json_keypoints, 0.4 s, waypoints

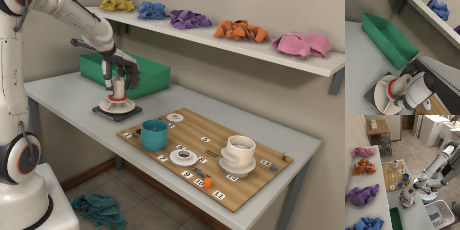R 520 380 109, 6 0 -100, 85 53 5, 64, tips 21 24 177, 30 109 178, 5 109 178, -18 109 173, -39 113 155. Base. Camera 19 -666 572, 54 71 -44, 82 -57 8
{"arm": {"points": [513.5, 380.3, 228.4, 484.7, 358.3, 106.6, 555.8, 402.2, 110.6], "thumb": [21.2, 23.9, 176.9], "index": [30.2, 108.8, 178.4], "middle": [5.2, 108.8, 178.0], "ring": [-17.8, 109.3, 172.9], "little": [-39.2, 112.7, 155.4]}, "base": [0.0, 0.0, 0.000]}

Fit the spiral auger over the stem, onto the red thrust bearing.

{"arm": {"points": [517.8, 363.7, 283.5, 477.2, 334.4, 161.1, 571.9, 393.0, 166.4], "thumb": [21.2, 9.9, 176.9], "index": [30.2, 122.8, 178.4], "middle": [5.2, 122.8, 178.0], "ring": [-17.8, 124.3, 172.9], "little": [-39.2, 126.7, 155.5]}, "base": [0.1, 0.0, 0.000]}
